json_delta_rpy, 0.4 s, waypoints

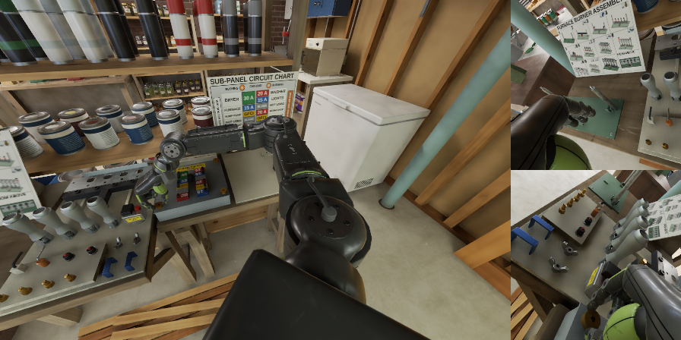R 517 -235 912, 0 1 -100, 68 73 1, 7, tips 10 32 125, 20 63 126, 7 45 70, -10 42 62, -22 41 56. L 574 138 1145, 0 0 -100, -100 0 0, 96, tips 15 12 123, 21 -106 124, 4 -106 125, -13 -107 122, -28 -104 102. Base. Head -61 40. Camera 65 -75 1360, 37 -67 -64, -88 -48 0

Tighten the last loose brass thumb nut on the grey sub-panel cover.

{"right": {"position": {"x": -0.5, "y": -0.3, "z": 0.0}, "grip": 0.09, "thumb": {"thumb_x": 5.5, "thumb_y": -3.3, "thumb_z": 0.1}, "index": {"index_x": -5.6, "index_y": 3.5, "index_z": -0.2}, "middle": {"middle_x": 0.0, "middle_y": 0.0, "middle_z": 0.1}, "ring": {"ring_x": 0.0, "ring_y": 0.0, "ring_z": -0.3}, "little": {"little_x": 0.4, "little_y": 0.0, "little_z": -0.5}}, "left": {"position": {"x": -0.2, "y": -0.2, "z": 0.1}}, "base": {"forward": -0.1, "left": 0.0, "turn_left": 0.0}}
